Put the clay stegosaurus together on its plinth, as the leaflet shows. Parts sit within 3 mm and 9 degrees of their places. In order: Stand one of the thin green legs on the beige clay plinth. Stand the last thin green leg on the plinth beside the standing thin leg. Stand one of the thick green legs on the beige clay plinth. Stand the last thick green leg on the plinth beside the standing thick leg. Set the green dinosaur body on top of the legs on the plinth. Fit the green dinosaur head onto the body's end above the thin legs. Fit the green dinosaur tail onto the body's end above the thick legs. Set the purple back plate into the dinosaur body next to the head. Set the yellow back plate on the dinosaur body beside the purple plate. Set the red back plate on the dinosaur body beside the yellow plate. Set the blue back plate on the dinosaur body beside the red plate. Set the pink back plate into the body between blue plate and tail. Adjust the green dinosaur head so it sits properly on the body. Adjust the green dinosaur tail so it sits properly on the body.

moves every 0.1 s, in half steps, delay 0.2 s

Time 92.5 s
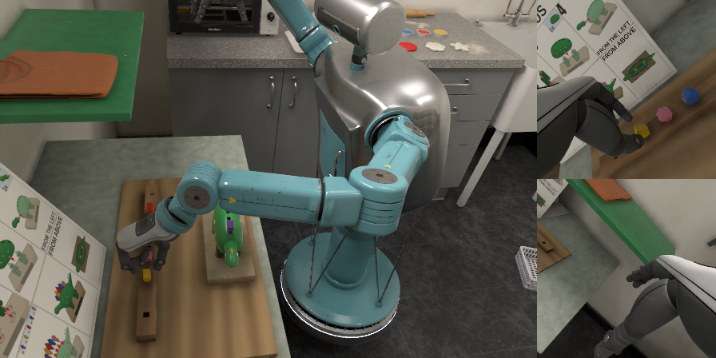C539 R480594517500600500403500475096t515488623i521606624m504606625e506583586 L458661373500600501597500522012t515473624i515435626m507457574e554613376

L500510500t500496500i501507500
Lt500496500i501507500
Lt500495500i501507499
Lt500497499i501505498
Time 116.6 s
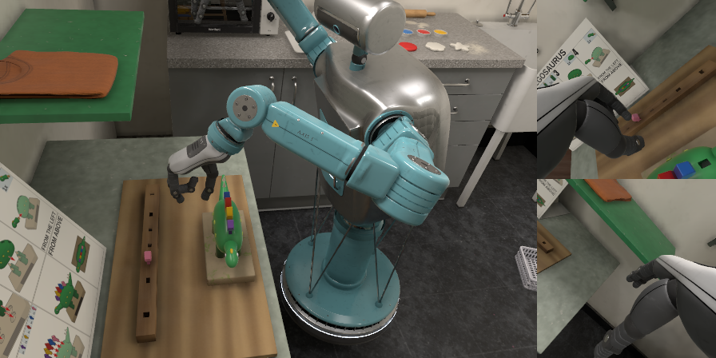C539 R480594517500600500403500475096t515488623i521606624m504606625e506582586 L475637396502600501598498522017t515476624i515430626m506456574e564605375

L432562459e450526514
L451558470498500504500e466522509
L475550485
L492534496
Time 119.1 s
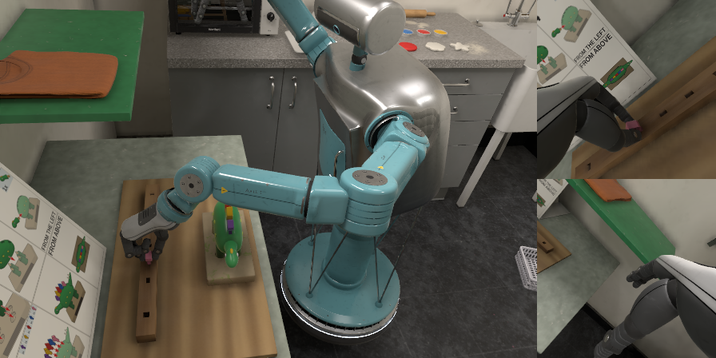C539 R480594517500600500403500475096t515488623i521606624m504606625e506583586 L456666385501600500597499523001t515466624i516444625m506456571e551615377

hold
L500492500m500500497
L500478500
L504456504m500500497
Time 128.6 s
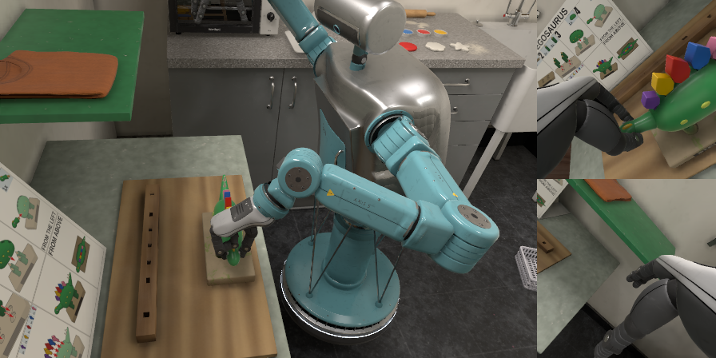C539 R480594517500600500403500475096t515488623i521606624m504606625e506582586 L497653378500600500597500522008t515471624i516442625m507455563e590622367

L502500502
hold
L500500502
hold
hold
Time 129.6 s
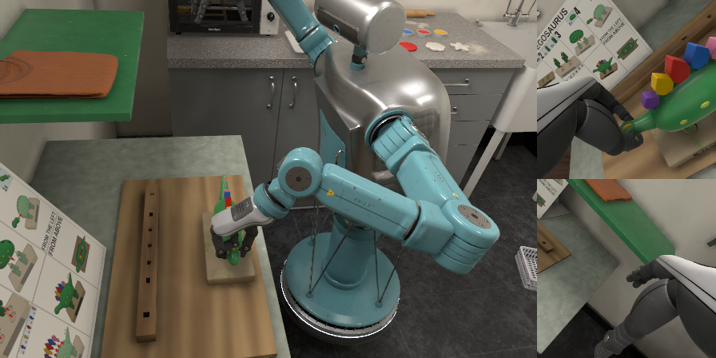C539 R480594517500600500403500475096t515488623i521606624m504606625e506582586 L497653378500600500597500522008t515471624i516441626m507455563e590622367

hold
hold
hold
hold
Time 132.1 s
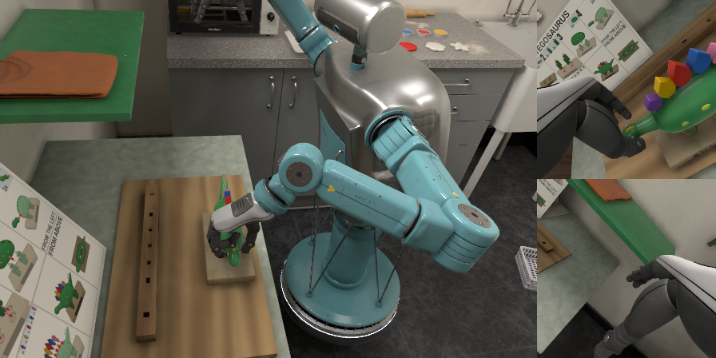C539 R480594517500600500403500475096t515488623i521606624m504606625e506582586 L497650379500600500597500522021t515479625i516428626m506457574e589621367

L490438566
L485464587
L484486597
L484500601
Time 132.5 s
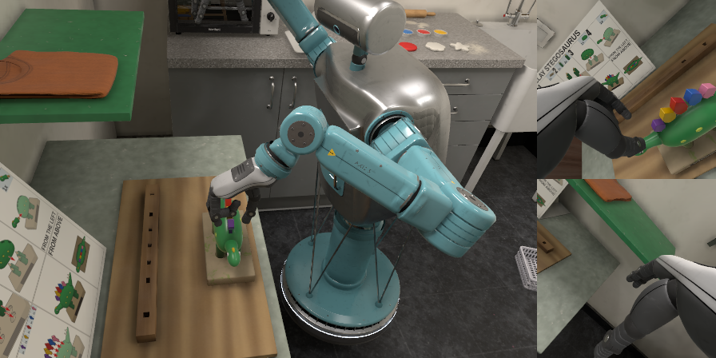C539 R480594517500600500403500475096t515488623i521606624m504606625e506583586 L496636387500600500597500522021t515479625i516428626m507457574e584613368

L484504603
L484506599e451458524
L485514593e453460526
L491534572
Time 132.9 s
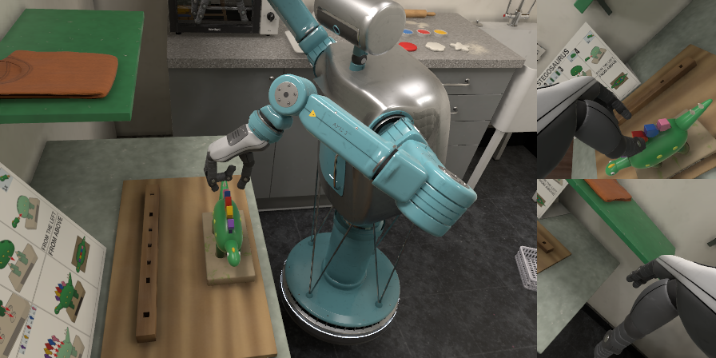C539 R480594517500600500403500475096t515488623i521606624m504606625e506583586 L493634407500600500597500523021t515479625i516428626m507457574e574606372

L494554550
L495564526
L498564510
L500554502
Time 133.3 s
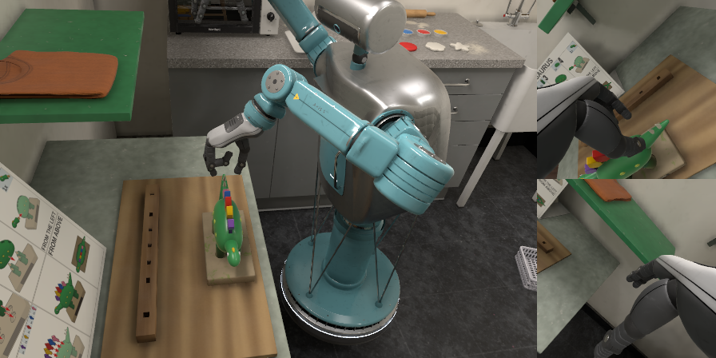C539 R480594517500600500403500475096t515488623i521606624m504606625e506582586 L490641423500600500597500523021t515479625i516428626m507457574e565601376

L500542498
L500524498
hold
hold
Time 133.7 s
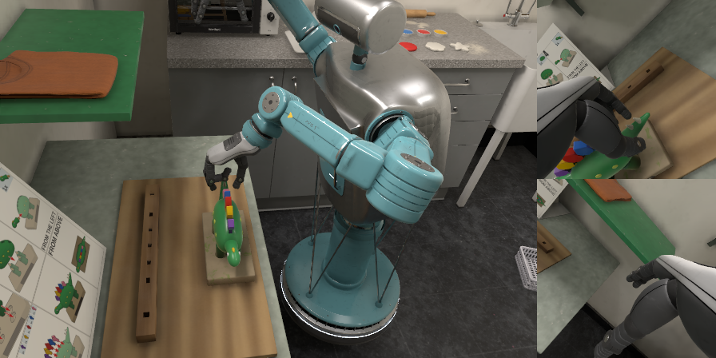C539 R480594517500600500403500475096t515488623i521606624m504606625e506582586 L490652425500600500597500522021t515479625i516428626m507457574e563605375

hold
Lt500494500i500507500
L498500500
Lt500494500i500507500
Lt500495500i500507500
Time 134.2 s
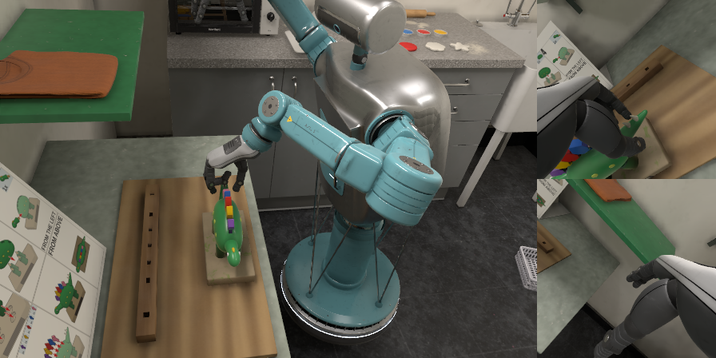C539 R480594517500600500403500475096t515488623i521606624m504606625e506582586 L490654424500600500597500522019t515477625i516430626m507457574e563605375

Lt500495500i500507500
Lt500495500i501508500
Lt500495499i501505499
Lt500496499i501506498
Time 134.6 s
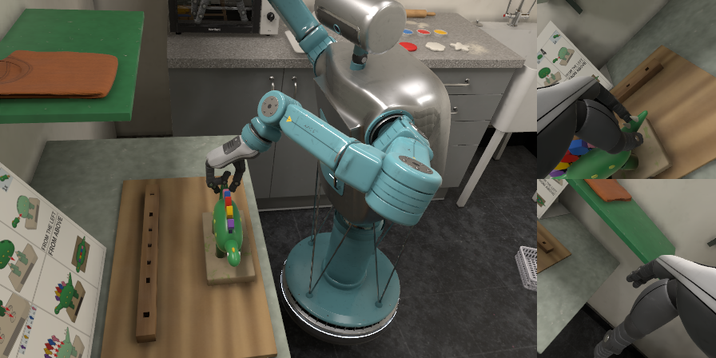C539 R480594517500600500403500475096t515488623i521606624m504606625e506582586 L490654424500600500597500522007t515470625i516439626m507457574e563605375

Lt500493498i501509497m500500498
Lt501489496i502513495m500500497
Li502512496m500500497
Lt501488497i502513496m500500497
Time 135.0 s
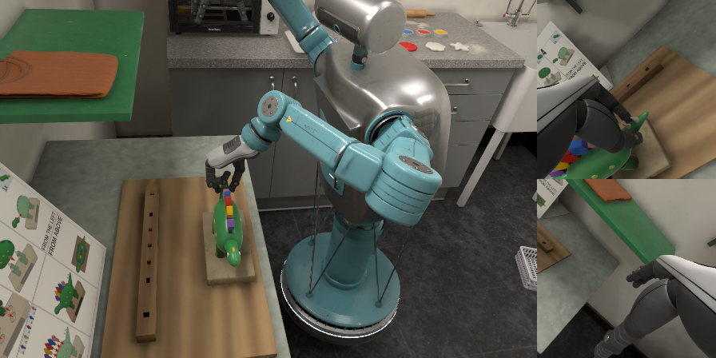C539 R480594517500600500403500475096t515488623i521606624m504606625e506582586 L490654424500600500597500522005t515469625i516441626m507457574e563605375

Lm500500497
Lm500500497
hold
Lm500500497
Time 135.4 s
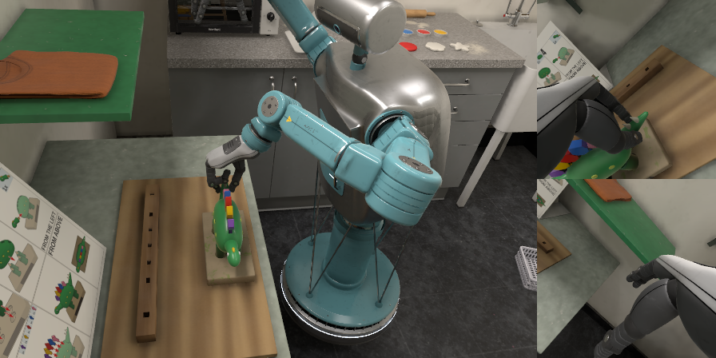C539 R480594517500600500403500475096t515488623i521606624m504606625e506582586 L490654424500600500597500522005t515469624i516442626m507457570e563605375

L498500498
hold
L498500496m500500497
hold
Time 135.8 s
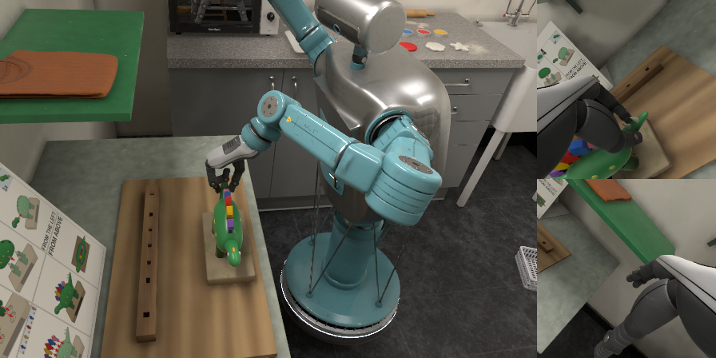C539 R480594517500600500403500475096t515488623i521606624m504606625e506582586 L490654424500600500597500522005t515469625i516442626m507456566e563605375

hold
Lm500499499
hold
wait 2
L498500498e502490504
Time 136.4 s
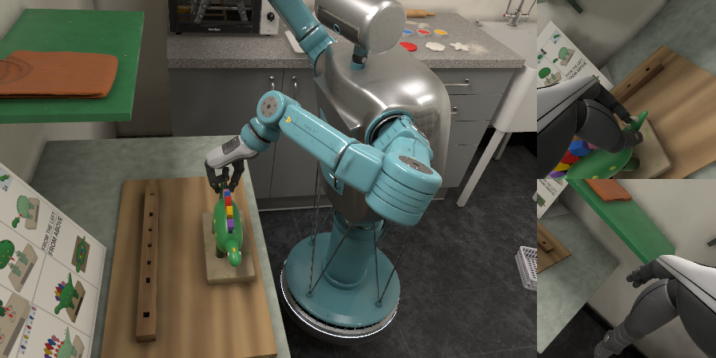C539 R480594517500600500403500475096t515488623i521606624m504606625e506582586 L489653424500600500597500522005t516469625i516442626m507456563e563606375

Le502490504
hold
hold
Lt500491498i501509497
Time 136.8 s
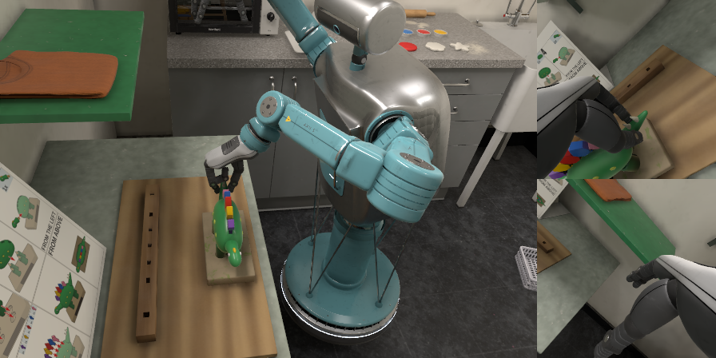C539 R480594517500600500403500475096t515488623i521606624m504606625e506583586 L489653424500600500597500523005t516469625i516442626m507455563e564604375

Lt500497499i500503499
Lt500501500i500499500
L500502498t500501500i500499500
Lt500502500i500498500
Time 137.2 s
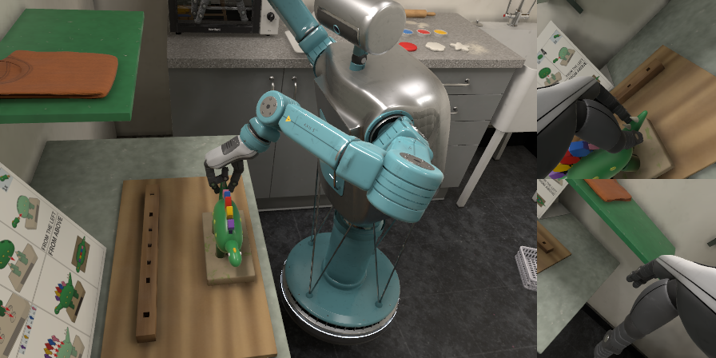C539 R480594517500600500403500475096t515488623i521606624m504606625e506583586 L489653424500600500597500522006t516470625i516441626m507455563e564604375

Lt500502500i500498500
L500500500t500505500i500493500m500500502
Lt500509499i500488499m500501505
Lt499512499i499486499m500501504
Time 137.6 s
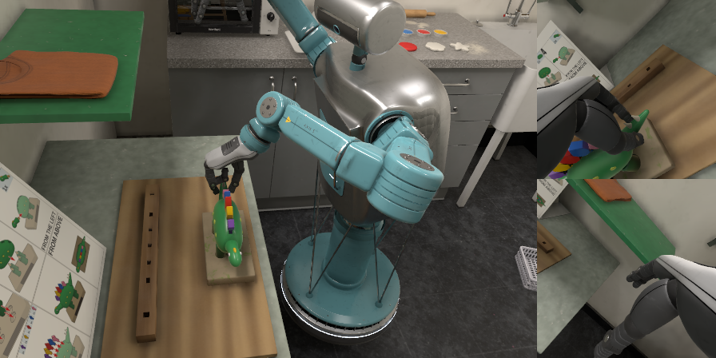C539 R480594517500600500403500475096t515488623i521606624m504606625e506583586 L489654424500600500597500522009t516472625i516439626m507455563e564604375

Lt499508500m500503505
Lt500503500m499500506
hold
L500498500t500499500m500499504
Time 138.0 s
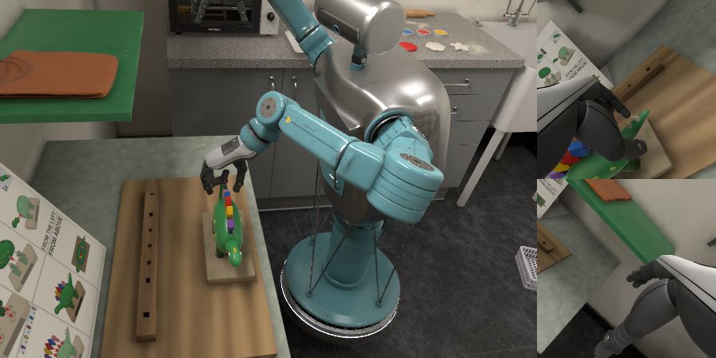C539 R480594517500600500403500475096t515488623i521606624m504606625e506583586 L489654424500600500597500522027t515483624i515425625m507458569e564604375

L500484500
L500466500m500500501
L502442496
L503424486
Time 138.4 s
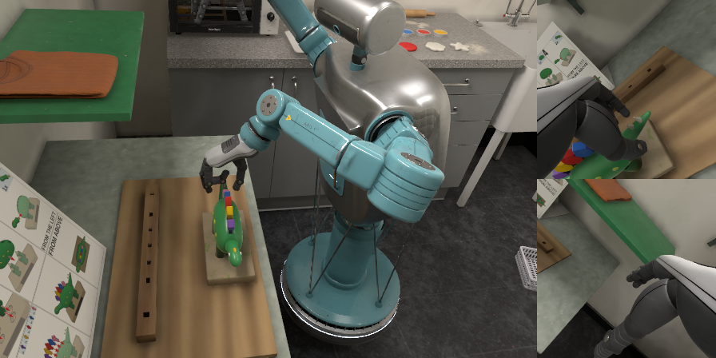C539 R480594517500600500403500475096t515488623i521606624m504606625e506583586 L489651424500600500597500522027t515483624i515424625m506457574e564604375

L508426458
L513444431
L517470411
L520488403e557534476
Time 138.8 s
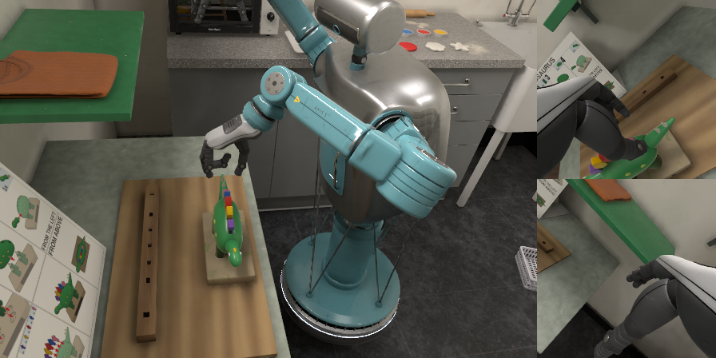C539 R480594517500600500403500475096t515488623i521606624m504606625e506583586 L490637418500600500597500522027t515483624i515424625m506457574e567601375

L520498399e555534480
L520500399
L520506403
L519516409
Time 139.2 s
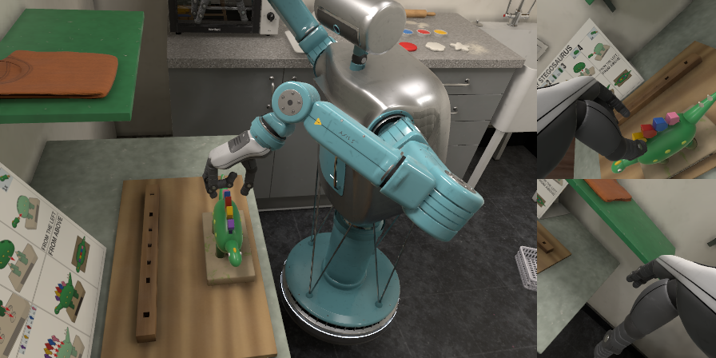C539 R480594517500600500403500475096t515488623i521606624m504606625e506583586 L494634397500600501597500522027t515483624i515424625m506457574e579608370

L513536429
L508554454
L505564476
L502564492
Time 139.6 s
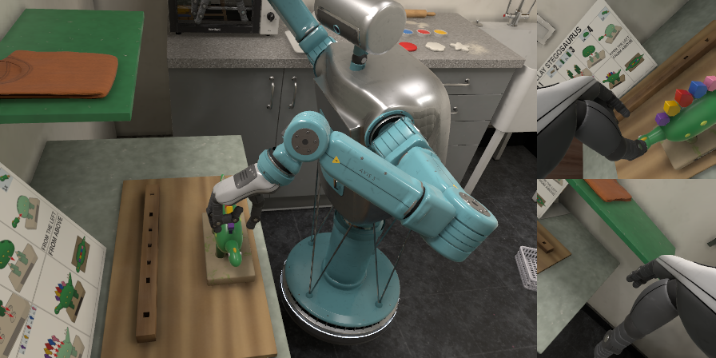C539 R480594517500600500403500475096t515488623i521606624m504606625e506583586 L498640380500600501597500522027t515483624i515424625m506457574e586616368

L500552500
L500540500
L500522500
hold
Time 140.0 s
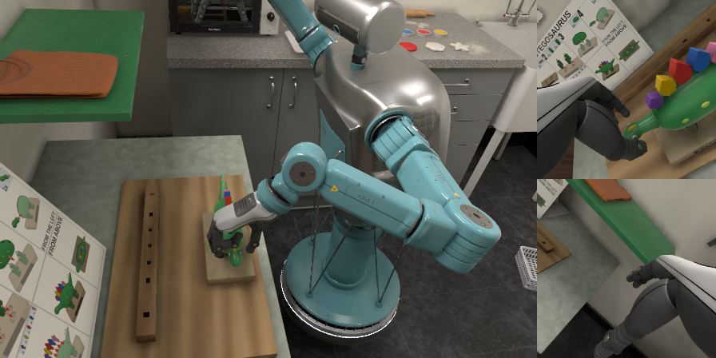C539 R480594517500600500403500475096t515488623i521606624m504606625e506583586 L498652378500600500597500522027t515483624i515424625m506457574e590622367

L500500502
hold
hold
L498500500
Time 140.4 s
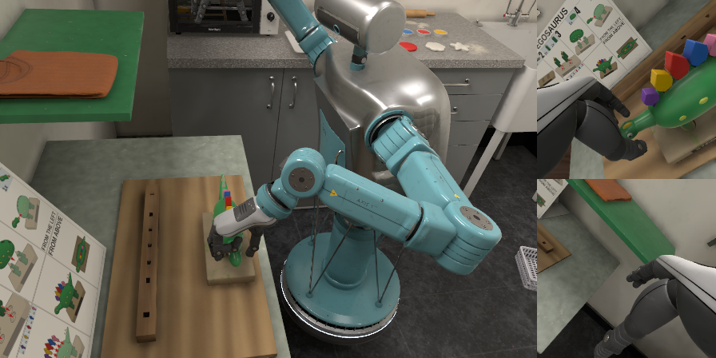C539 R480594517500600500403500475096t515488623i521606624m504606625e506582586 L498654378500600500597500522027t515483624i515424625m506457574e591623367

L496500498
L492500498
L492500498
L492500498
L492500498
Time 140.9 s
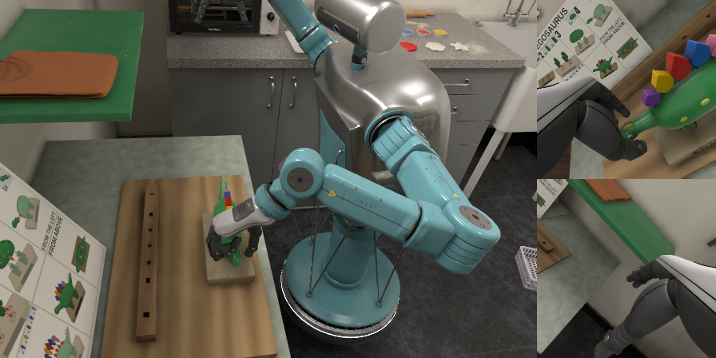C539 R480594517500600500403500475096t515488623i521606624m504606625e506582586 L497654378500600500597500522027t515483624i515424625m506457574e590623367

L492500498
L492500498
L494500500
hold
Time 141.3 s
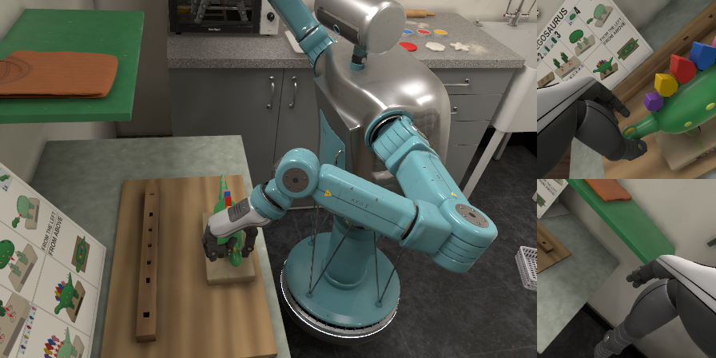C539 R480594517500600500403500475096t515488623i521606624m504606625e506582586 L496654378500600500597500522027t515483624i515424625m506457574e588622367

hold
hold
Lt500506500i500495500
Lt500508500i500492500
hold
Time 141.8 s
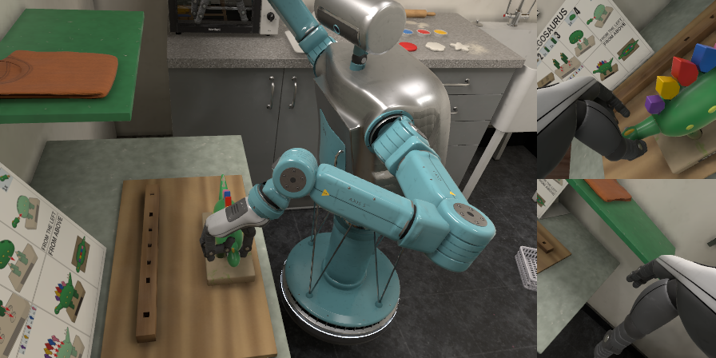C539 R480594517500600500403500475096t515488623i521606624m504606625e506582586 L495654378500600500597500522027t515483624i515424625m506457574e588622367

hold
hold
hold
L500492500
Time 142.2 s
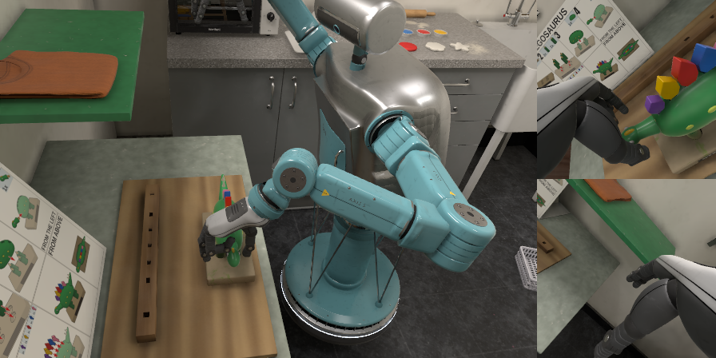C539 R480594517500600500403500475096t515488623i521606624m504606625e506582586 L495654378500600500597500522039t515490624i515416625m506457574e588622367

L500480500
L500458500e494480504
L500434502498502500500
L502416506500506500500
L508410512500514500500
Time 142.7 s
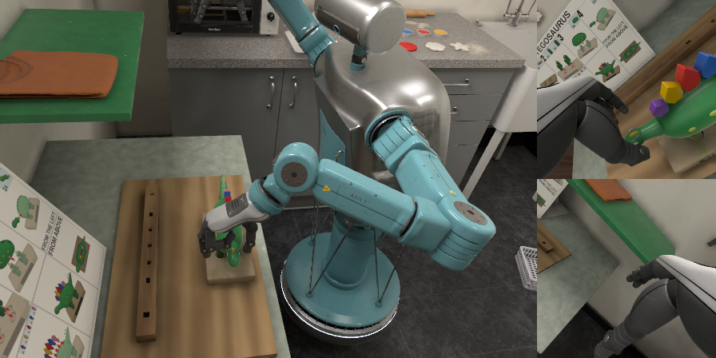C539 R480594517500600500403500475096t515488623i521606624m504606625e506583586 L495649378500600500597500522039t515490624i515416625m506457574e587620367

L513408520500520500500
L517410527500526500500
L519416531500524500500
L519420529500516500500e478474509
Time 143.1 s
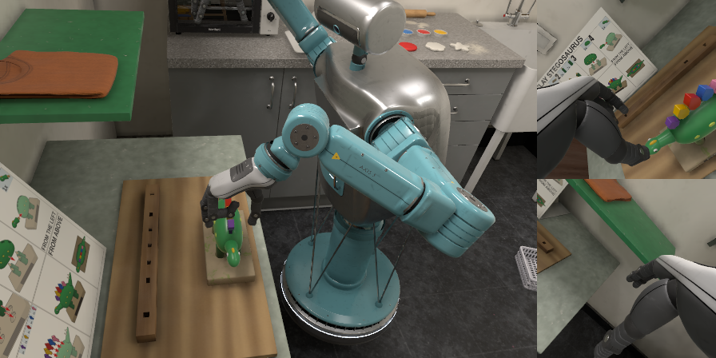C539 R480594517500600500403500475096t515488623i521606624m504606625e506583586 L496631380500600500599500513039t515490624i515416625m506457574e584614368

L515434525500508500500e478482507
L511454518500504500500e484482507
L506472510
hold
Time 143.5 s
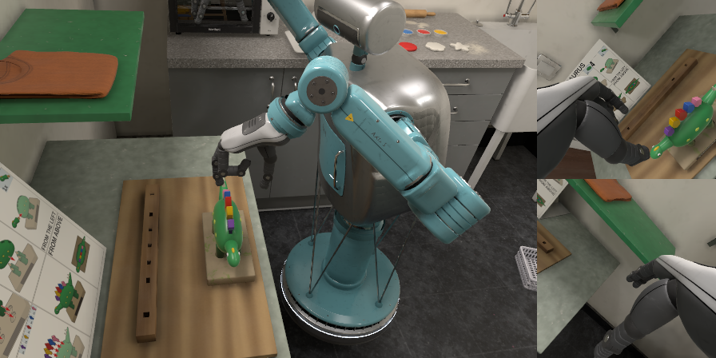C539 R480594517500600500403500475096t515488623i521606624m504606625e506583586 L500614386499600500600501501039t515490624i515416625m506457574e581608370

hold
hold
hold
L500500500
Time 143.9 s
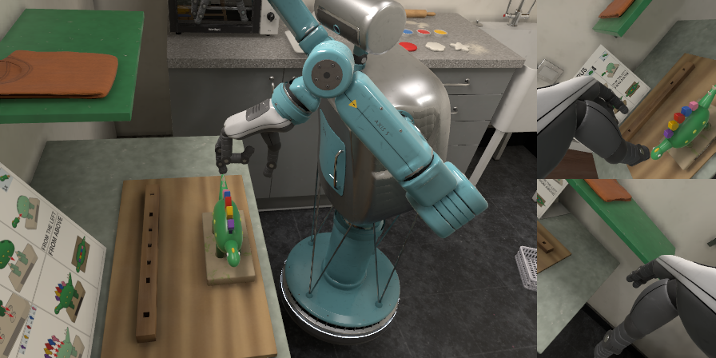C539 R480594517500600500403500475096t515488623i521606624m504606625e506582586 L501610388499600500600501500039t515490624i515416625m506457574e580607371

hold
hold
hold
hold
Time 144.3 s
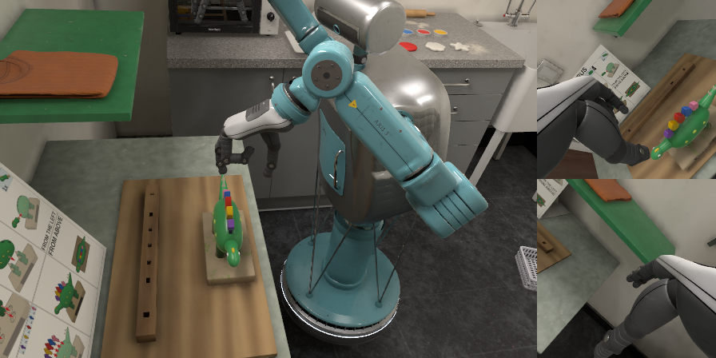C539 R480594517500600500403500475096t515488623i521606624m504606625e506582586 L501611388500600500600500500039t515490624i515416625m506457574e580607371

hold
hold
hold
hold
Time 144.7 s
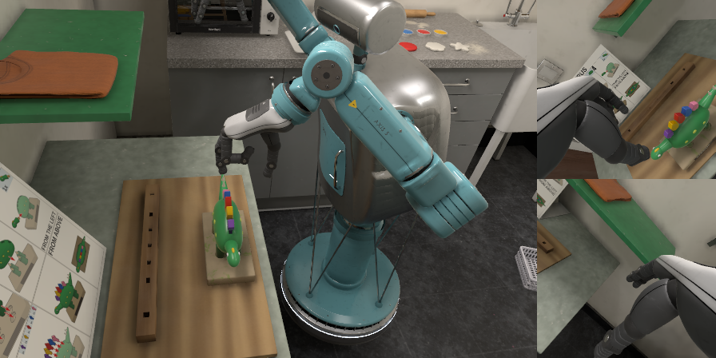C539 R480594517500600500403500475096t515488623i521606624m504606625e506582586 L501611388500600500600500500039t515490624i515416625m506457574e580607371

done
